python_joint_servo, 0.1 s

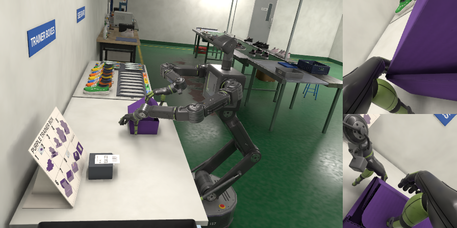R joints 86 12 -92 114 27 -100 97, 485 39 178, 37 -1 -93, 93 0 37, 72, tips 15 2 125, 21 89 125, 4 90 125, -13 90 121, -28 90 109. L joints 72 32 -84 64 -75 39 142, 627 106 43, 9 -15 -98, -55 82 -18, 96, tips 15 13 123, 21 -106 124, 4 -106 125, -12 -107 122, -28 -104 102. Torso joints 395. Base. Camera 782 1703 839, -23 -89 -39, -97 20 12
right.servo_j([1.498, 0.211, -1.612, 1.986, 0.467, -1.741, 1.699])
right.gripper.move(0.072)
right.move_thumb(0.015, 0.002, 0.125)
right.move_index(0.021, 0.089, 0.125)
right.move_middle(0.004, 0.090, 0.125)
right.move_ring(-0.013, 0.090, 0.121)
right.move_little(-0.028, 0.090, 0.109)
left.servo_j([1.263, 0.550, -1.467, 1.120, -1.300, 0.682, 2.473])
left.gripper.move(0.096)
left.move_thumb(0.015, 0.013, 0.123)
left.move_index(0.021, -0.106, 0.124)
left.move_middle(0.004, -0.106, 0.125)
left.move_ring(-0.012, -0.107, 0.122)
left.move_little(-0.028, -0.104, 0.102)
torso.move(0.395)
base.move(0.000, 0.000, 0.000)

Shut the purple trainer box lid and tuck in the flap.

right.servo_j([1.438, 0.202, -1.695, 1.975, 0.274, -1.738, 1.741])
right.gripper.move(0.069)
right.move_thumb(0.015, 0.006, 0.125)
right.move_index(0.021, 0.088, 0.125)
right.move_little(-0.028, 0.091, 0.109)
left.servo_j([1.258, 0.547, -1.465, 1.114, -1.298, 0.680, 2.466])
left.move_middle(0.004, -0.107, 0.125)
torso.move(0.398)
